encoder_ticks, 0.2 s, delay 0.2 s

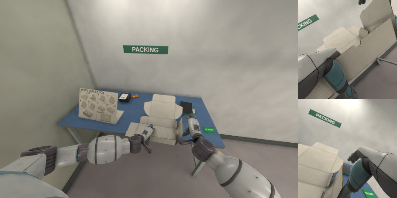R joints 36 43 -53 119 -20 -54 83, 673 -98 968, 60 21 -77, 80 -7 60, 119, tips 21 -12 152, 29 127 154, 6 130 155. L joints 37 49 -66 109 -16 -48 79, 625 160 791, 39 -5 -92, -91 13 -39, 116, tips 22 7 153, 30 -128 154, 6 -131 154. Torso joints 554. Base. Head 17 36. Camera 130 24 1551, 78 23 -58, 29 -96 0
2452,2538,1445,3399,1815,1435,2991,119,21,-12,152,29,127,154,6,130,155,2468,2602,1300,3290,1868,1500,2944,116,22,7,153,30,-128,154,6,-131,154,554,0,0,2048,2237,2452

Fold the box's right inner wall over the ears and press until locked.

2492,2522,1448,3391,1956,1388,2959,119,22,-11,152,30,129,154,6,130,155,2482,2602,1291,3282,1914,1498,2926,101,22,8,152,29,-129,154,6,-118,156,553,0,0,2048,2236,2452
